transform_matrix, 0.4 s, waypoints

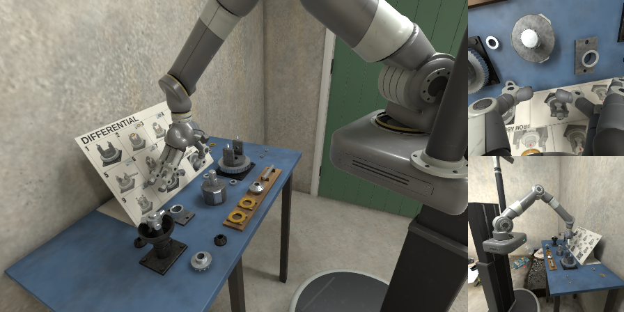R 518 377 89, -1 4 -100, -18 98 4, 38, tips 0 -35 160, 30 122 160, 0 27 159, -30 121 161. Base. Camera -151 677 520, 71 -52 -47, -62 -78 -7
matrix: -0.983 -0.182 -0.010 0.518 -0.183 0.982 0.044 0.377 0.001 0.045 -0.999 0.089; gripper: 0.038; thumb: 0.000 -0.035 0.160; index: 0.030 0.122 0.160; middle: 0.000 0.027 0.159; ring: -0.030 0.121 0.161
base: 0.000 0.000 0.000

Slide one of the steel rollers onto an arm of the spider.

matrix: -0.869 -0.494 -0.033 0.566 -0.495 0.867 0.056 0.289 0.001 0.065 -0.998 0.036; gripper: 0.035; thumb: 0.000 -0.030 0.158; index: 0.030 0.124 0.157; middle: 0.000 0.028 0.159; ring: -0.030 0.125 0.157
